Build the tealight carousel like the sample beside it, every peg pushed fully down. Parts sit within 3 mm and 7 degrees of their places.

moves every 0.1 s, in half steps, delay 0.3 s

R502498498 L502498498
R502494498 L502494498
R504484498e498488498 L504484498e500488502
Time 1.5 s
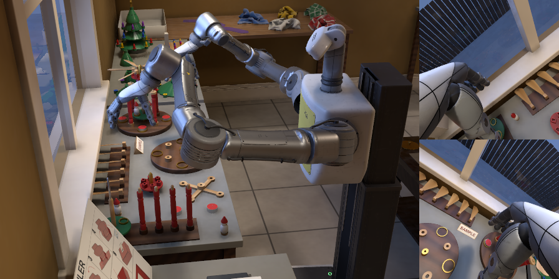C527 R473668722500600500400500497104t509490633i525612635m507613635r489613631e556670765 L440661608500600500600500503103t509510633i525388635m506387635r489387631e497640529

R504470498e498474498 L504472498e498474502
R504456498e498460498 L504458498e498460502
R504448498e496452498 L504448498e498454504
R502440498e494446498 L502438498e500448506
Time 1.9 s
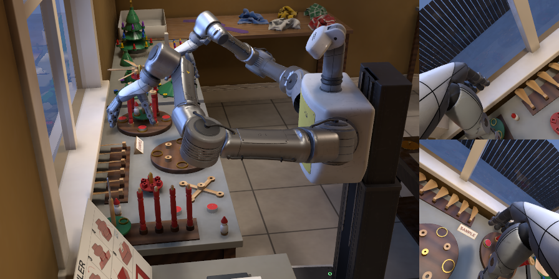C527 R472666722500600500400500497104t509490633i525612635m507613635r489613631e556669765 L440659608500600500600500503103t509510633i525388635m506387635r489387631e497639529

R502444498e494450498 L502444498e500452506
R502454498e496458498 L502454498e498460504
R502456498e498460498 L502458496e498462502
R502452498e498456498 L502454496e498458502
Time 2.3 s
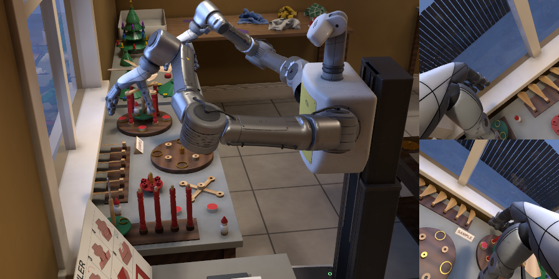C527 R473655722500600500400500497104t509490633i525612635m507613635r489613631e556659765 L440648608500600500600500503103t509510633i525388635m506387635r489387631e497629529

R504452498e498456498 L504452498e498456502
R504450498e498454498 L504452498e498454502
R504448498e496452498 L504448498e498452504
R502448498e496452498 L502448498e498452504
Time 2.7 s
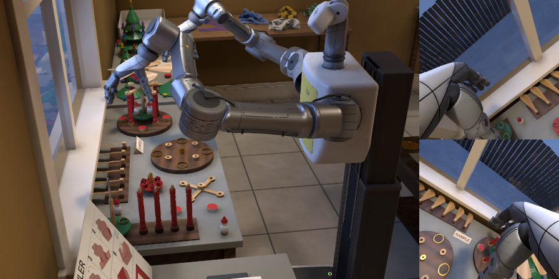C527 R472646722500600500400500497104t509490633i525612635m507613635r489613631e555650765 L440639608500600500600500503103t509510633i525388635m506387635r489387631e497620529

R502450498e496454498 L502450498e498454504
R504454498e498456498 L502456498e498456502
R504462498e500462500 L504464498e498462500
R504474498e500474500 L504474498e498474500
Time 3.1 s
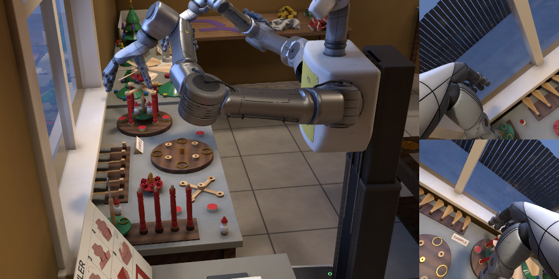C527 R472636722500600500400500497104t509490633i525612635m507613635r489613631e555640765 L440629608500600500600500503103t509510633i525388635m506387635r489387631e497610529

hold
hold
hold
hold
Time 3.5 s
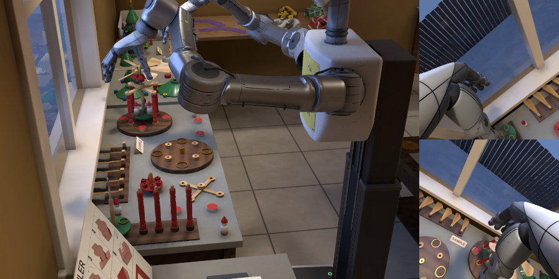C527 R473630722500600500400500497104t509490633i525612635m507613635r489613631e556632765 L440623608500600500600500503103t509510633i525388635m506387635r489387631e497602529

hold
hold
Rr500498500
Rr499474500
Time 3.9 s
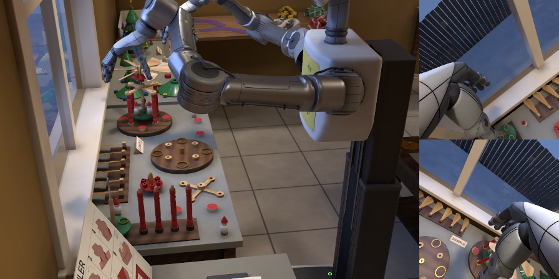C527 R472630722500600500400500497104t509490633i525612635m507613635r489613631e556632765 L440623608500600500600500503103t509510633i525388635m506387635r489387631e497602529

Ri501500500r499442481
Rr500438454
Rr501463446
Rr502488465
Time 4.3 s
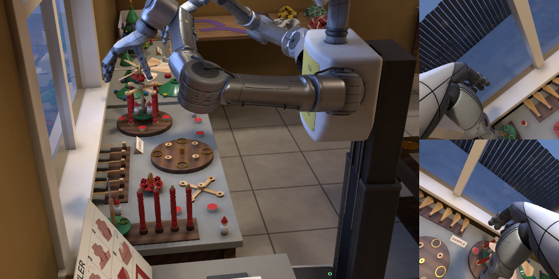C527 R473630722500600500400500497104t509490633i525612635m507613635r488595632e556632765 L440623608500600500600500503103t509510633i525388635m506387635r489387631e497601529

hold
Rr501500493
R502502500t501504501i500498501m500498500
R505518508500502500500t501507501i500494501m500494500
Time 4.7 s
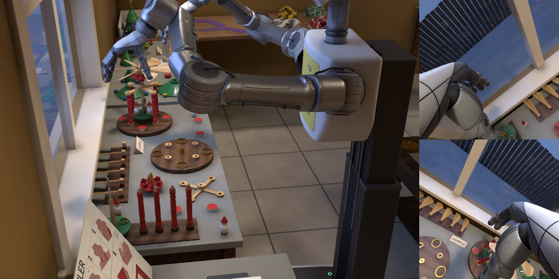C527 R473630722500600500400500497104t509490633i526612635m507613635r489543577e556632765 L440623608500600500600500503103t509510633i525388635m506387635r489387631e497601529

R507538518500504500500t502510500i500491500m500491500
R510566523500510500500t502510500i500492499m500490500
R510586525500516500500t502510500m500490500
R512598523500518500500t502510500i500495499m500490500
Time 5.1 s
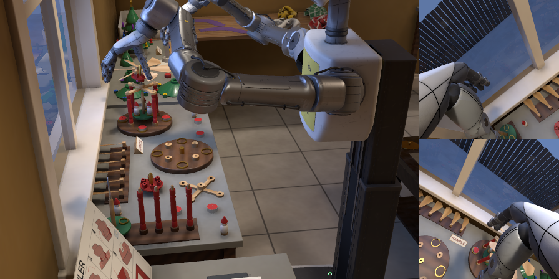C527 R473632724500600500400500498095t510496634i526606637m507609635r490544571e557633765 L440623608500600500600500503103t509510633i525388635m506387635r489387631e497601529

R513600521502518500500t502510500i500493500m500489500
R515602521502518500500t502510500i500490500m500489500
R517602521502518500500t501509500i500490500m500489500
R519602521502518500500t500503500i500489500m500495500e541570483
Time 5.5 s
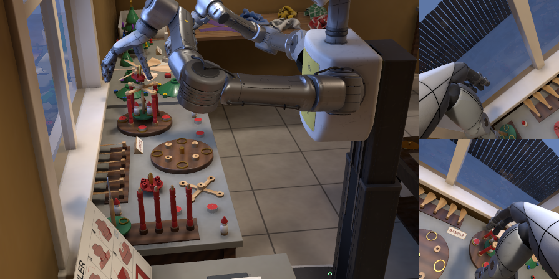C527 R474650729500600499400500508072t512509634i526598635m506595635r490544571e565644766 L440623608500600500600500503103t509510633i525388635m506387635r489387631e497601529

R521602519500518500500t500502500i500495500m500496500e543568481
R521602519500518502500t500498500i500499500m501500500
R523600518502518500500t500504500i500499500m500497500
R525600518502520500500t500501500i500498500m500499500
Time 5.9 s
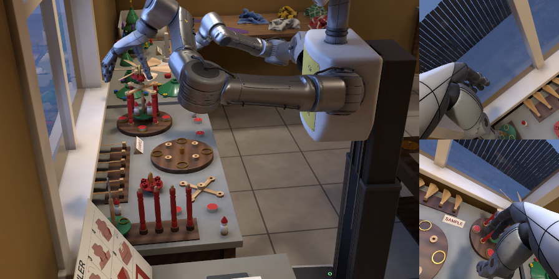C527 R477672734500600500402500521051t513517634i526585635m506584635r490544571e574657764 L440623608500600500600500503103t509510633i525388635m506387635r489387631e497601529

R525602518502520500500t500502500i500499500
R525602518500518500500t500507499i500496500m500497499r500500499
R525600516500518500500t500501500i500499500m501500500r500499500
R523602516502518500500t500499500m500501500
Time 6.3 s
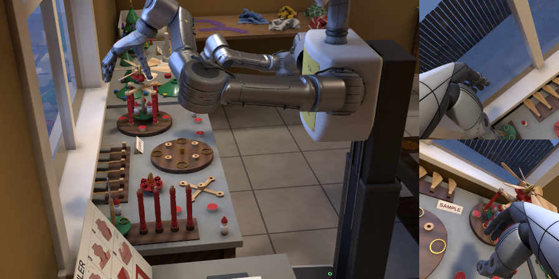C527 R482693738500600500406500534048t513519634i526583635m507582635r490544571e584670759 L440623608500600500600500503103t509510633i525388635m506387635r489387631e497601529

R521602513502518500500r500500501
R517600509502516502500
R512590505500514502500
R508574503500510500500
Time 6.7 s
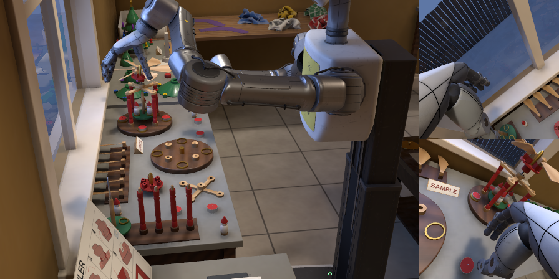C527 R486715742500600500411500546045t514520634i526582635m507582635r490543571e593681752 L440623608500600500600500503103t509510633i525388635m506387635r489387631e497601529

R504550502
R502524498502502502500
hold
hold
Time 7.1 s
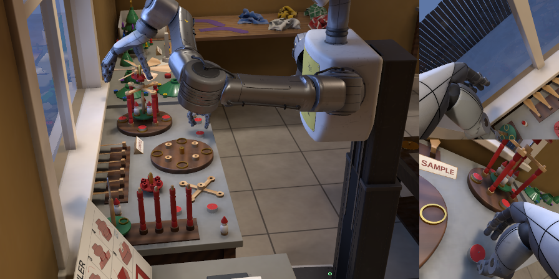C527 R488732744500600500416501554047t513519634i526582635m507583635r490544572e597690744 L440623608500600500600500503103t509510633i525388635m506387635r489387631e497601529

R502496500500500500500
R502498500
R502500500
R502512498
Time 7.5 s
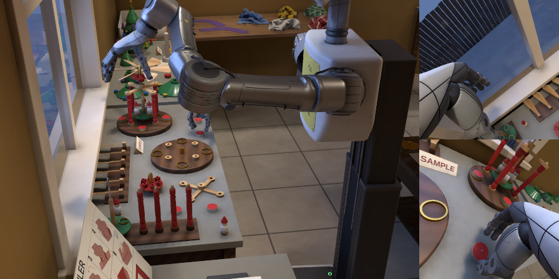C527 R488734743500600500416499554047t513519634i526582635m507583635r490544572e598692742 L440623608500600500600500503103t509510633i525388635m506387635r489387631e497601529

R502522498
R502524498
R502518498
R504510498
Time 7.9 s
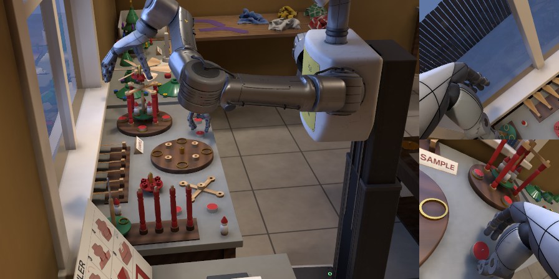C527 R488736744500600500416500554047t513519634i526582635m507583635r490544572e598692742 L440623608500600500600500503103t509510633i525388635m506387635r489387631e497601529

hold
R502498500
hold
Rt500502500i500498500m500498500
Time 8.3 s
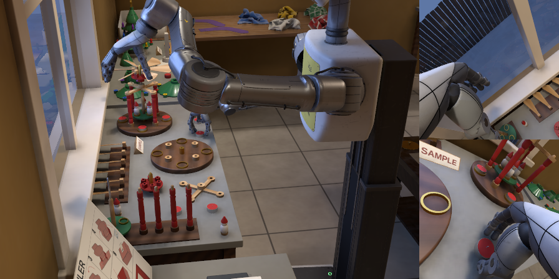C527 R488740743500600500416500554047t513519634i526582635m507583635r490544572e598694740 L440623608500600500600500503103t509510633i525388635m506387635r489387631e497601529

Rt501505500i500495500m500495500
hold
Rt501504500i500495500m500495500
Rt501503500i500495500m500495500
Rt500503500i500495500m500495500
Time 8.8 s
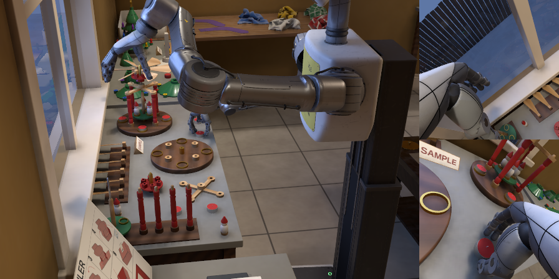C527 R488740744500600500416500554043t514521634i526580635m507580635r490544572e598694740 L440623608500600500600500503103t509510633i525388635m506387635r489387631e497601529

Rt500500501i500498500m500495500
Rt500501500m500499500
Rt500506499i500498499m500499499r500500499
Rt501511498i499496499m500498499r500500497
